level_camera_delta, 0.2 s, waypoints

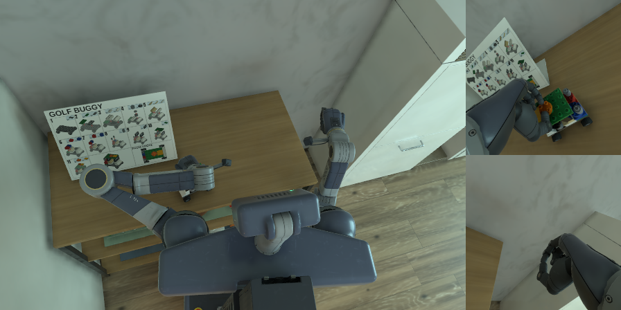R 427 1026 711, 7 87 50, 3 -50 87, 0, tips 18 39 105, 20 51 107, 7 44 67, -10 42 60, -22 40 55. L -53 1145 524, 0 100 0, 50 0 -87, 7, tips 17 -30 107, 18 -62 108, 6 -44 67, -10 -41 60, -21 -41 54. Base. Camera 1268, 8 88 47, 100 -9 0

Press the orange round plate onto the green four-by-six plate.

R500500500500500500500t500501500i500499499m500500500r500500500l501500500 L500503500500500500496t500497499i501504498m500500500r500500499l500500500 B500500500
